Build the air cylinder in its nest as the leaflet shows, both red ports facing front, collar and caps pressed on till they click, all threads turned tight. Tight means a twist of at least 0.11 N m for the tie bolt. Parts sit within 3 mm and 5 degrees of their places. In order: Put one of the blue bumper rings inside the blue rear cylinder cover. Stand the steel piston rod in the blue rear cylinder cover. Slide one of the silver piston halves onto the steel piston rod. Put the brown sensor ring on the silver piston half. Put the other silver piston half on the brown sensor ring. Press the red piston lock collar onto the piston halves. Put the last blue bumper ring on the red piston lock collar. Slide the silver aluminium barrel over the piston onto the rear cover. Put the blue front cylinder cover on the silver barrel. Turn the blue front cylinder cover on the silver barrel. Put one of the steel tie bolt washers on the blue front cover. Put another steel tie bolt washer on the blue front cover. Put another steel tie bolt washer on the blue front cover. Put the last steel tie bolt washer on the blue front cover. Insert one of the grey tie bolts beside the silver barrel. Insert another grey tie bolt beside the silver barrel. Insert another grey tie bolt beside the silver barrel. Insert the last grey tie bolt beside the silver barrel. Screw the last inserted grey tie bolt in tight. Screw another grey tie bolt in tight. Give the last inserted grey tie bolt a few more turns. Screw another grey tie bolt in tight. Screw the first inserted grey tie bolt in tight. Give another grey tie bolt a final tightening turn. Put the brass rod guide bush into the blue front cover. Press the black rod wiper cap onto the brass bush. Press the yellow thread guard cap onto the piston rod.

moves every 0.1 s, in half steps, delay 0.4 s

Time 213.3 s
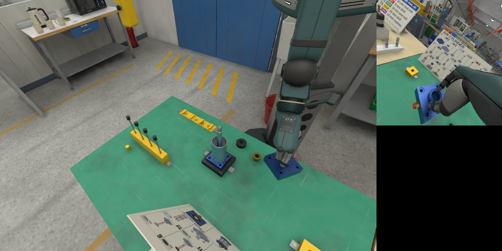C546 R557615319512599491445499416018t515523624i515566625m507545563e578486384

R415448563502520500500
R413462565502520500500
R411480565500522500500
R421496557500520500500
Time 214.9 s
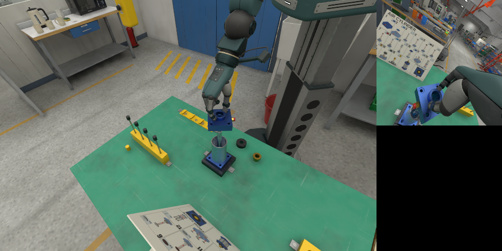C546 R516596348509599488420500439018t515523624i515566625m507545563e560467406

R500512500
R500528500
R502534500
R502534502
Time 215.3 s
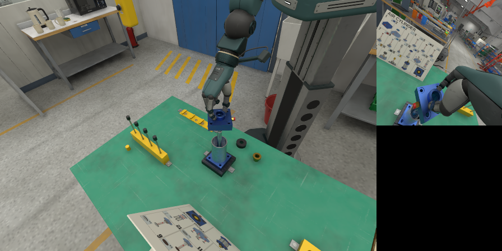C546 R516596348509599488420500439018t515523624i515566625m507545563e560467406

R502534502
R502534502
R502538500
R502542500
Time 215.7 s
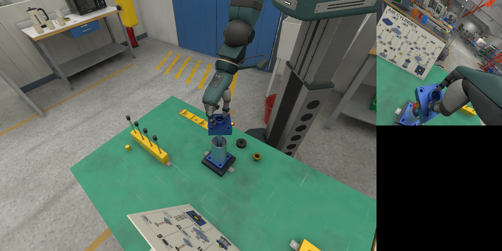C546 R516602348509599488420500439018t515523624i515566625m507545563e559471404

R500544500
R500540502
R500528502
R502518502
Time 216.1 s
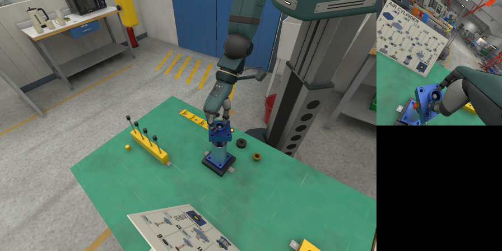C546 R516610348509599488420500439018t515523624i515566625m507545563e556477402

R500512500498500502500
R500510500
hold
hold
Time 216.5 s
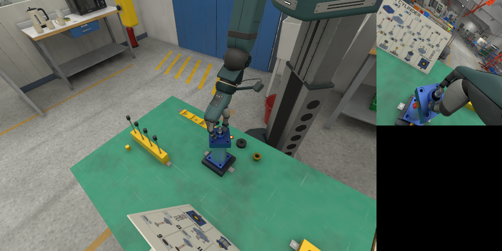C546 R516618348509599488420500439018t515523624i515566625m507545563e554485399

Rt501510498i502490498m500500501
Rt500500499i500500499m500500502
Rt500495500i500504500m500500503
hold
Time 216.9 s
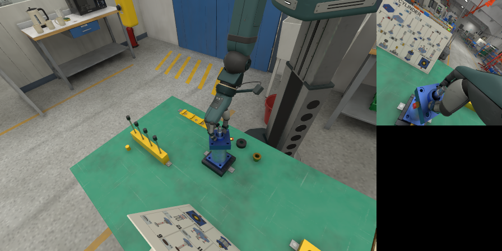C546 R516620348509599488420499439018t515523624i515566625m507545563e554487399

R500500502m500500502
Rm500500502
Ri500501500
Rt500503500i500498500m500500502
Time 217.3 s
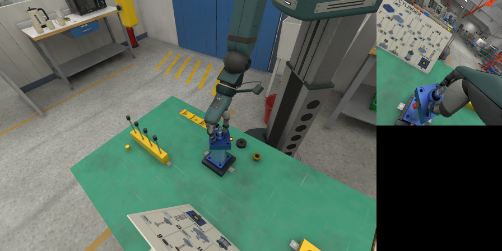C546 R516620348509599488420499439022t515520624i515569625m507545565e554487399

Rt501509499i501492499
Rt501515498i502486497
Rt498515498i502485497m500500501
hold
Rt497513498i503486497
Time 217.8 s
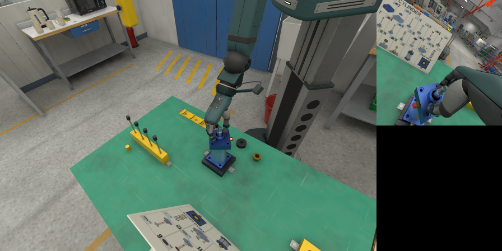C546 R516620348509599488420499439025t515518624i515571625m507545567e554487399

Rt497514497i504486496
Rt496514497i504485496
Rt496515497i504485496m500500501
Rt497516498i504485496
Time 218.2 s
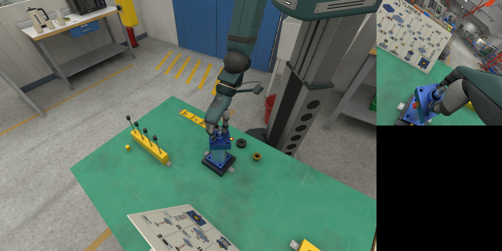C546 R516620348509599488420499439018t514523625i515568625m507545569e554487399

Rt498516498i503484496
Rt500516498
Rt497502500i502497499
Rt497499500i502500499
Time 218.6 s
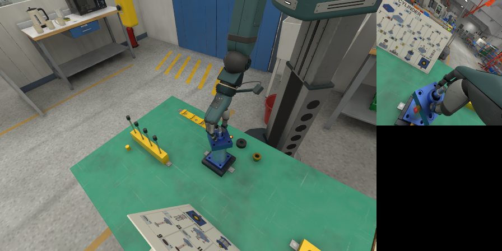C546 R516620348509599488420499439017t509524624i520567626m507545569e554487399

Rt497497500i503502499
Rt499497500i501502500
Rt504495500i496504500
Rt509494500i490505500
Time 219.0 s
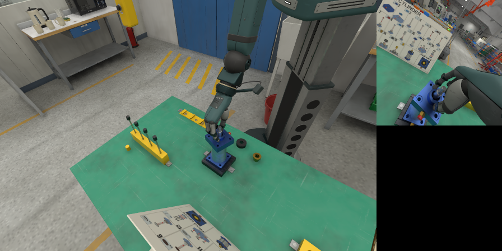C546 R516620348509599488420500439013t502527624i527564626m507545570e554487399

Rt513494500i487504500
Rt511498500i490501500
Rt507505499i495495499
Rt503512498i499488498
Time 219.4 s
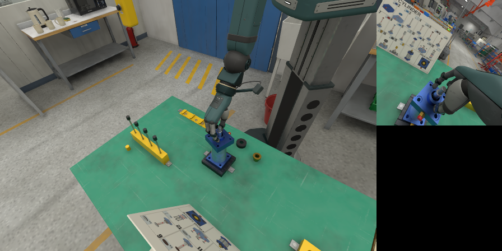C546 R516620348509599488420499439017t501524624i528567625m507545570e554487399

Rt501515498i501485497
Rt498514498i502486497
hold
hold
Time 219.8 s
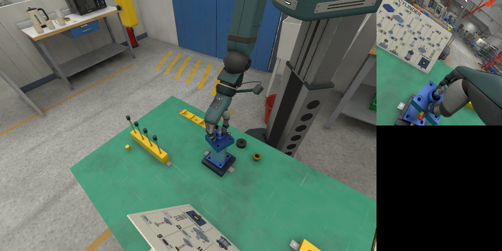C546 R516620348509599488420499439022t514520624i516570625m507545570e554487399

Rt499513497
Rt499513497i503486496
hold
Rt499513497
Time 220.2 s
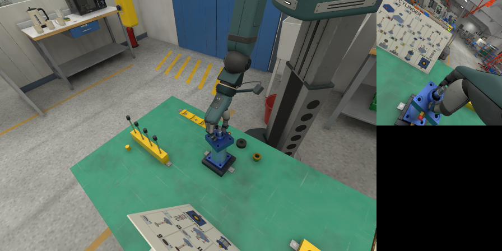C546 R516620348509599488420499439018t513523625i515567625m507545570e554487399

hold
Rt499514497
Rt502511498i501489497
Rt501503500i501497499
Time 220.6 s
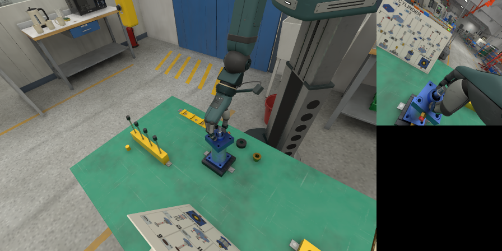C546 R516620348509599488420499439018t512523624i517567625m507545570e554487399

Rt500497500i501503500
Rt500496500
Rt501497500i499503500
Rt502498500i497502500
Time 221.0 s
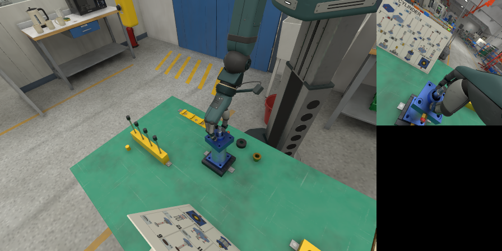C546 R516620348509599488420499439018t511523624i518567625m507545570e554487399

Rt503499500
Rt499500500i501500500
Rt500501500i500501500m500499502
Rt502502500i499502500m500499504
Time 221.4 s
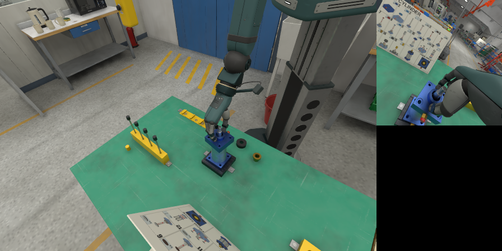C546 R516620348509599488420499439023t511519624i519570625m507545570e554487399

hold
Rt502506500i498497500
R500500500i499496500
Rt501501500i500496500
Rt500501500i500499500
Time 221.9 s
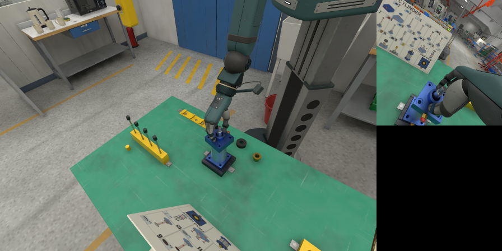C546 R516620348509599488420499439024t513519624i517572625m507544572e554487399

Rt501506499i501496499
Rt501511498i501492498m500500497
Rt501513497i501490498
R500500500m500500497
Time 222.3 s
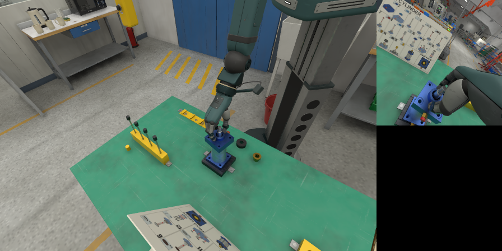C546 R516620348509599488420499439020t515522625i515570625m507544574e554487399

Rm500500497
Rt501508499i501492499m500500497
Rt501505499i501495499m500500497
Rm500500497
Ri500496499
Rt500506499
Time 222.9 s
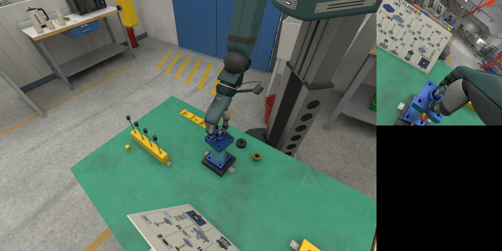C546 R516620348509599488420499439018t515524624i515570625m507544570e554487399

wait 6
Rt501509498i501492498m500500501
Rt500498500i500502500m500500502
Rt500495500i500505500m500500503
Rm500500503
Rm500500503
hold
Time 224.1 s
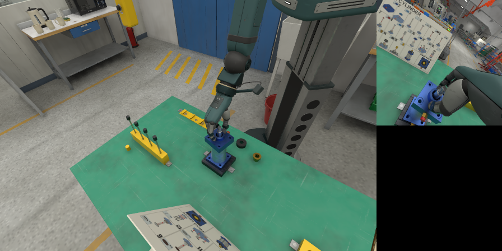C546 R516620348509599488420499439019t515523624i515569625m507544566e554487399

Rm500500502
Rt500504500i500496500
Rt501510499i501490499
Rt501515498i501485498m500500501
Rt498514498i502486498
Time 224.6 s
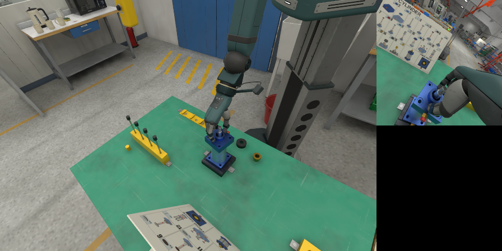C546 R516620348509599488420499439026t515518624i515574625m507544571e554487399

hold
Ri502488497m500500501
hold
Rt499512498i502488497
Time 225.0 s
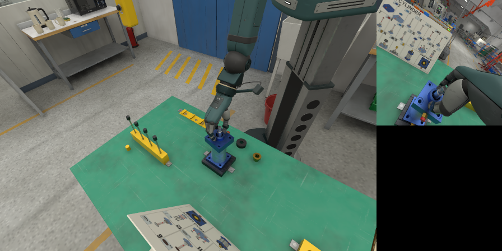C546 R516620348509599488420499439019t515523624i515569625m507544572e554487399

Rt499512497
hold
Rt499512497i502489497
hold
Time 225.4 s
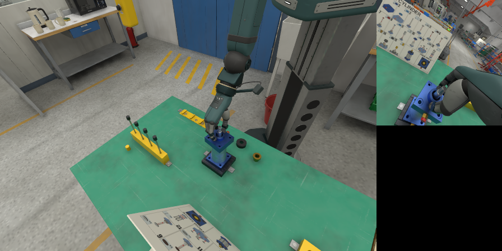C546 R516620348509599488420499439018t513523624i516568625m507544573e554487399

Rt503511498
Rt503505499i501496498
Rt502497500i501503500
Rt501495500i501506500
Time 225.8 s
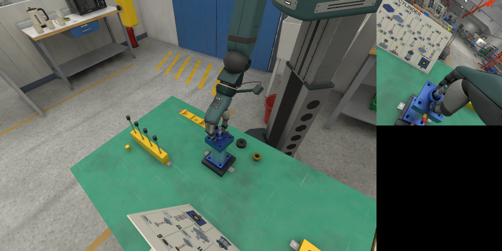C546 R516620348509599488420499439017t511523624i517568625m507544573e554487399

Ri500505500
Rt501497500i498503500
Rt502498500i497501500
Rt503499500
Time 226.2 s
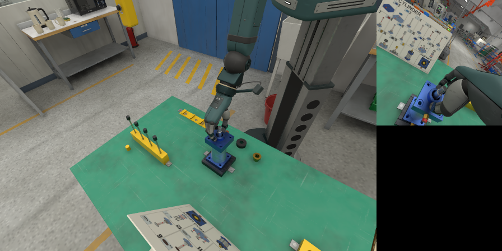C546 R516620348509599488420499439019t511523624i518569625m507544573e554487399

Rt500501500i501500500
Rt502500500i500501500m499500501
hold
Rt502503500i499498500
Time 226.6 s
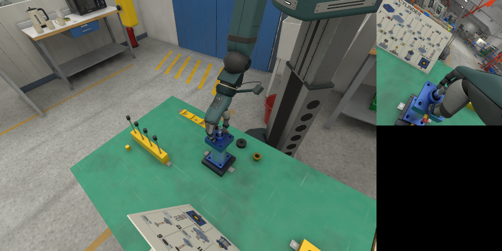C546 R516620348509599488420499439025t512519624i516574625m507544573e554487399

Rt500505500i499496500m500500501
Rt500504500
Rt500504500i500496500
Rt500498500i500496500
Rt500498500i500496500
Rt500501500i499500500
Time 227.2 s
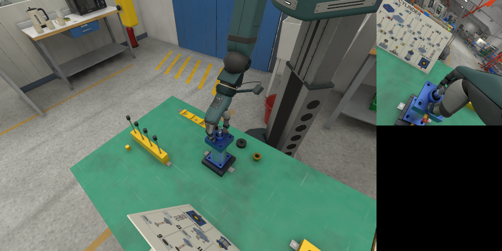C546 R516620348509599488420499439023t515521624i516573625m506543574e554487399

Rt501508499i501495499m500500499
Rt501514497i501489497m500500497
Rt501516496i502486496
R500500500t501515497m500500497
Ri502486497m500500497
Rm500500497
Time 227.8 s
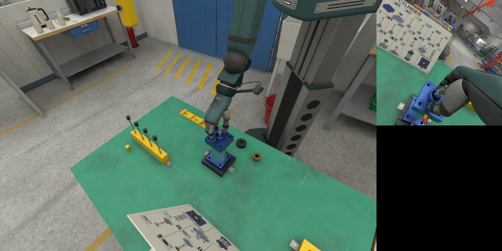C546 R516620348509599488420499439020t515522624i515570625m506543574e554487399

Rm500500497
Rm500500497
hold
Rm500500497
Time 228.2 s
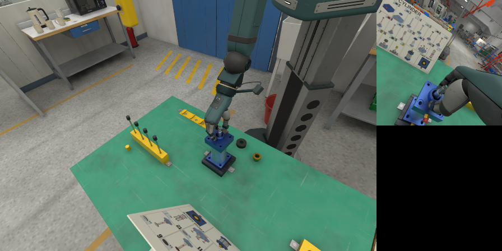C546 R516620348509599488420499439017t515524624i515568625m506543570e554487399

hold
R502500500
Rm500501498
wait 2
R502500500502498500500
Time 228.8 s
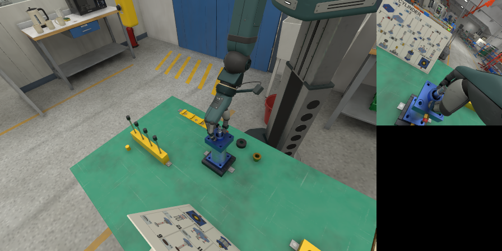C546 R516620348509599488420499439017t515524624i516568625m506544565e554487399

R502500498504496500500
R502500498504494502500
R502500500504494502500
R502500500504494502500
R500500500504496502500
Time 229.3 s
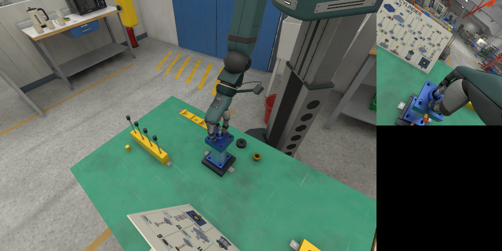C546 R517620348509599488421500439018t515524624i515569625m506545563e554487399

hold
hold
R502500500500500500500
R502500500498502500500
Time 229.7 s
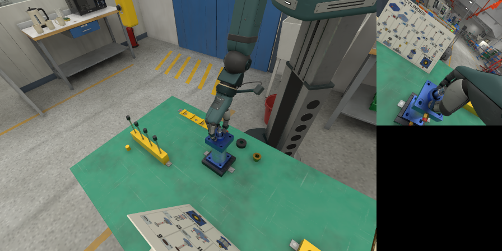C546 R517620348507599492424500435018t515524624i515569625m506545563e554487398

hold
R500500500498502498500
R500500500500502498500
hold
hold
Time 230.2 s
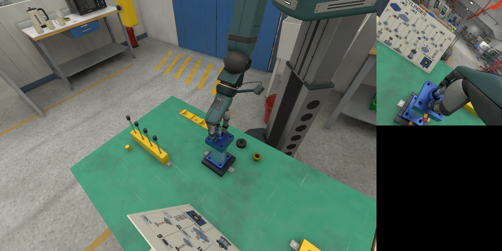C546 R517620348507599492424500435018t515524624i515569625m506545563e554487398

R500500500498502500500
R500500502498504498500
R500500502498504498500
R500500500498504498500
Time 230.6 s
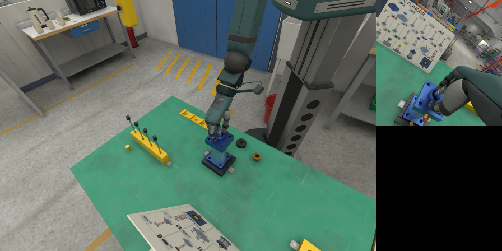C546 R517620348508599491423500436018t515524624i516569625m506545563e554487398

R500500500498504498500
R500500502498504498500
hold
R500500500
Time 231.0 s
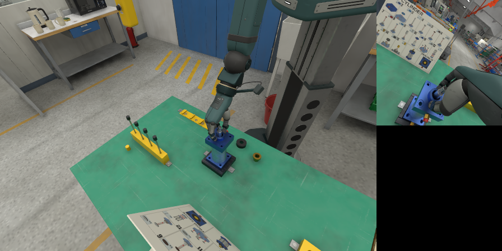C546 R517620348509599489422500438018t515524624i516569625m506545563e554487399

hold
hold
Rt502507499i501493499
Rt501500500i500499500
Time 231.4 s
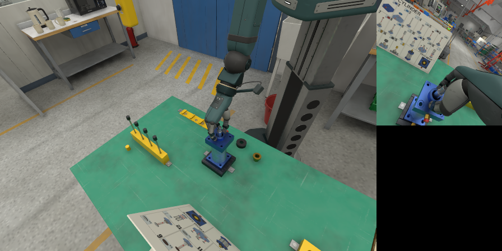C546 R517620348510599488420500440018t514524624i516569625m506545563e554487399

Rt500498500i500502500
Rt500496500i500504500
Rt500493500i500507500m500499503
R500496500i500507500m500500506
R500482502t501496500i500504500m500498507
R500466502t501499500m500500506
R498452506500502500500m500500505
R494444508
R494450508500502500500m500500503
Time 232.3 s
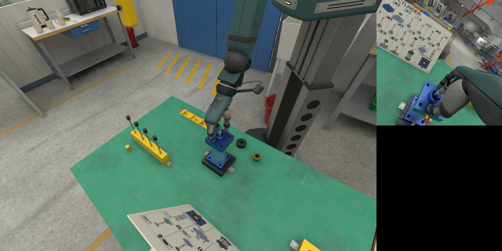C546 R517620348510599488420500440028t514517624i516576626m506544566e554486399

R496466506
R498482502
hold
hold
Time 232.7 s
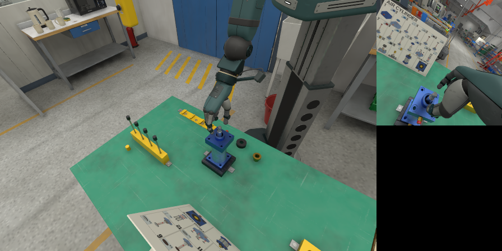C546 R516609349509599487419500441029t515516624i516577626m506544573e556478402

hold
R500500502i499502500
Rt500494501i499508501
Rt500483501i499519500
Rt500476500i500524499
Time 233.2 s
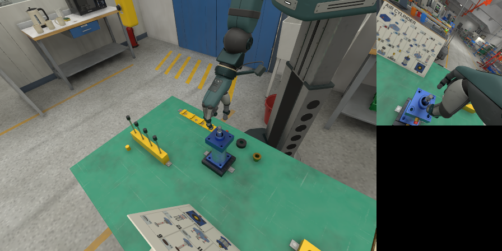C546 R516606349509599488419500441029t515516624i516577626m506543574e557474403

Rt500478498i501520497
hold
Rt500494498
hold
hold
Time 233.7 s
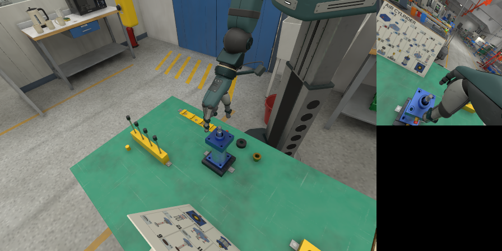C546 R516606350509599488419500441059t515497625i515599625m506543574e557474403

R492514522500502502500t500507501i500492502
R482528544502504504500t500516500i499481497
R473540560504504504500t500517497i500483496
R469544570506504506500t500514492i500486489
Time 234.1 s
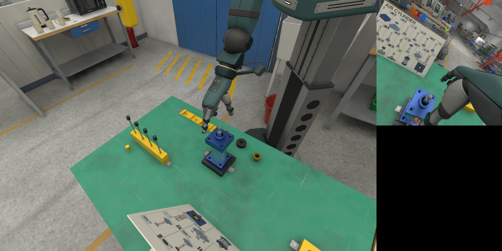C546 R516606350509599488419500441071t515488623i515605623m506543574e557474403

R469546574506506506500t500514484i501488485
R469546576504506506500t501511486i501489488
R469548576506506506500t501512490i501490493
R467548576506506506500t501511496i501491498
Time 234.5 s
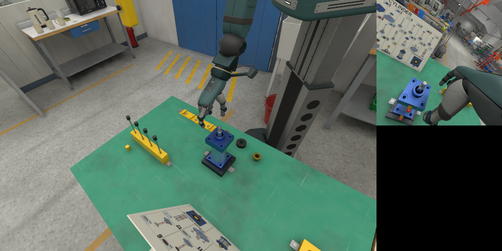C546 R512611357507599489418499443049t515502623i515588622m506543574e552477405

R467546576506508506500t501512499i501488500
R467546576506508506500i501495500
R467546576506508506500t501506500i501495500
R467548576506508506500
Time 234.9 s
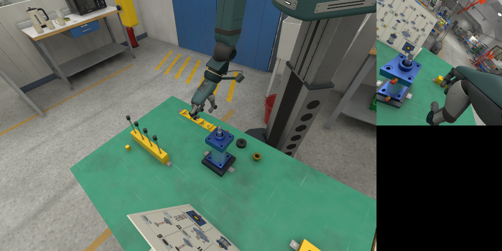C546 R504623375502600493416498446025t516519607i516573608m506543574e544485410

R467546576506508506500t499494499
R467546576506508506500t499498499i500495499m500500498
R467546576506508506500t500499500i499500500m500501500
R469546578506508506500t500504499i500498499m500500499
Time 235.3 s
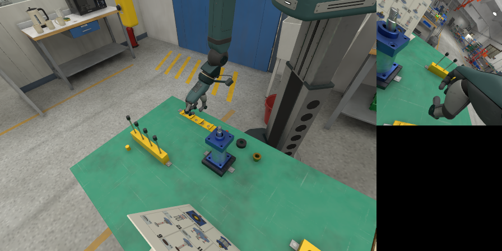C546 R497633391497600497413496451010t517529607i518565608m506543574e536493416

R469546576506508506500t501503500i500501500m500500501
R469544574506508504500i500498499
R473536562506508504500t501504499i501495499m500500498
R481526546t500501501i500501501m500500501
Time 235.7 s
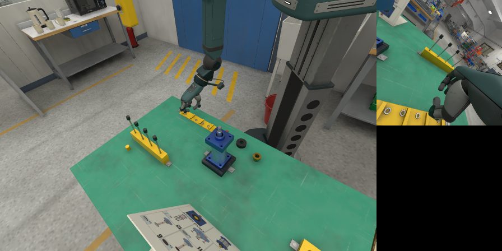C546 R490643406493600501410494456010t517528606i518562607m506544573e530503425

R490514524502502502500m500500501
R496504508t500499501
R500500504
hold
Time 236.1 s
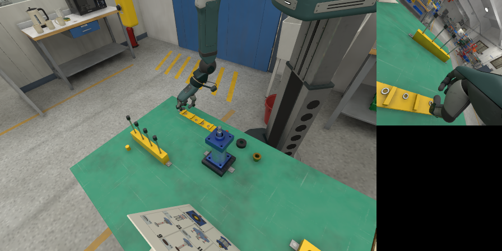C546 R484652420491599506408493461005t518532606i518560606m506543573e526513434

hold
hold
R498524502
R496548504500502500500
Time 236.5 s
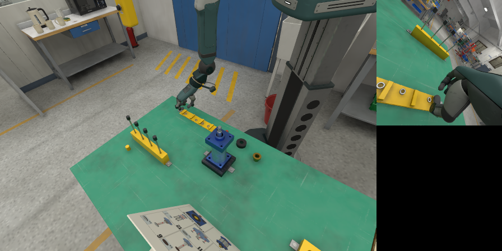C546 R483653422490599507408493462007t518531607i518563608m506543574e525515436

R494554504
R496544504
R498526502
hold
hold
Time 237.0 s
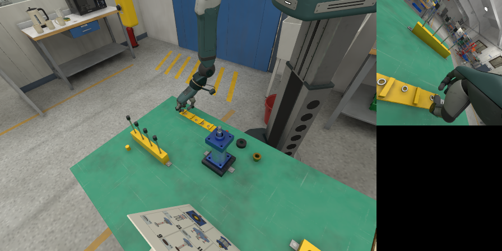C546 R483658422490599507408493462007t518531607i518563608m506543574e525520437

hold
hold
R500502500
hold
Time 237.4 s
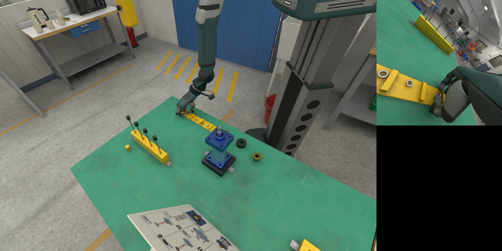C546 R482664423490599507408493463007t518531606i518563608m506543574e526526437

hold
hold
Rt500499501
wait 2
R500500500t500505500i500495500
hold
Ri500495500
Ri501495500
Rt500497500i500499500
Rt501500499i501497498m500500498
Rt501501498m500500497
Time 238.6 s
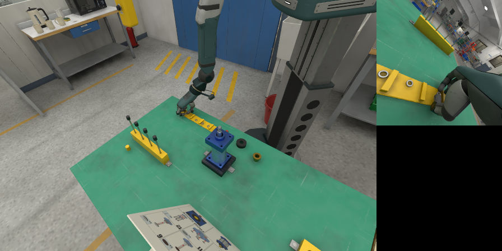C546 R482664423490599507408493463001t517535606i518559608m506543574e526526437

Rt501503498i501496498m500500497
Rt500503499m500500497
Rm500500497
Rm500500497
